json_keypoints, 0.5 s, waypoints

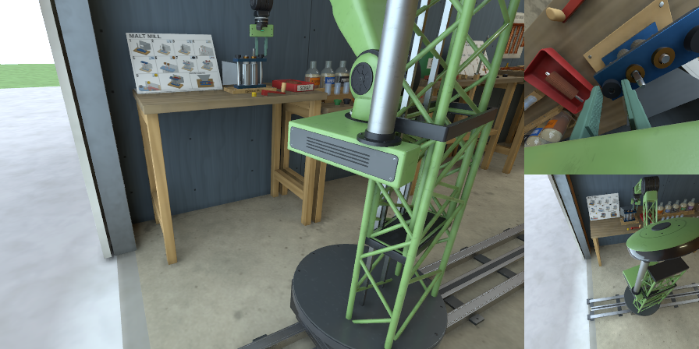R 863 -245 968, 0 0 -100, 53 85 0, 32. Base. Camera -367 773 1018, 70 -59 -40, -64 -77 1
{"arm": {"points": [862.8, -244.6, 1087.8, 849.3, -267.0, 967.8, 876.8, -222.8, 967.7]}, "base": [0.0, 0.0, 0.000]}

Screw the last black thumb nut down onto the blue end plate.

{"arm": {"points": [862.8, -244.6, 1087.7, 857.7, -253.5, 967.7, 868.3, -236.3, 967.7]}, "base": [0.1, 0.2, 0.000]}
